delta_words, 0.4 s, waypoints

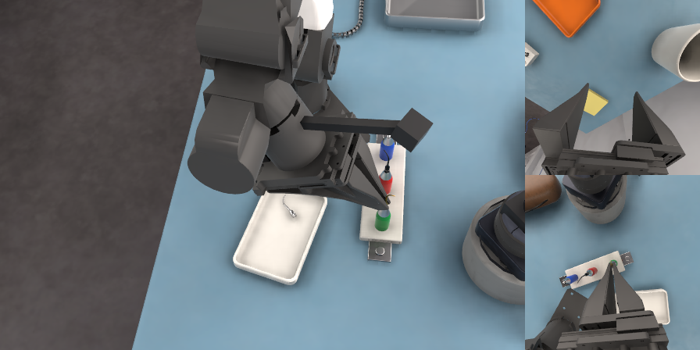R 78 563 335, 46 87 -17, -32 -1 -95, 4. L 27 511 -167, 4 100 0, 52 -2 -85, 75. Camera 1470, -6 83 55, 100 7 0

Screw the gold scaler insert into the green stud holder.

R down 3 away 3 tipaway 1 ccw 4 open 24 L right 0 tipaway 0
